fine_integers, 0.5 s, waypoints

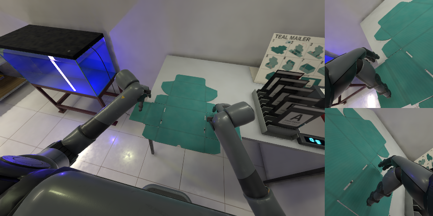R 519 -178 829, 1 -14 -99, 99 10 0, 96, tips 17 -13 122, 29 105 123, 6 107 125, -18 107 121. L 541 219 836, -15 -2 -99, -99 3 15, 96, tips 17 13 122, 29 -106 124, 6 -107 125, -18 -107 121. Base. Camera 122 16 1369, 59 14 -79, 23 -97 0
51884,-17807,82949,20291,22538,-1471,9600,1688,-1299,12184,2900,10538,12343,560,10675,12463,-1798,10694,12103,54078,21875,83562,21079,-21592,-1299,9600,1685,1283,12189,2903,-10570,12359,560,-10721,12453,-1799,-10701,12100,0,0,0

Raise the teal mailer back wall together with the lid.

46199,-6821,83949,20323,21955,982,9600,1682,-1267,12194,2882,10567,12331,560,10694,12461,-1797,10676,12109,56140,21849,85062,19854,-18316,1508,9600,1683,1265,12195,2897,-10610,12368,560,-10686,12460,-1799,-10702,12099,-2,0,-5
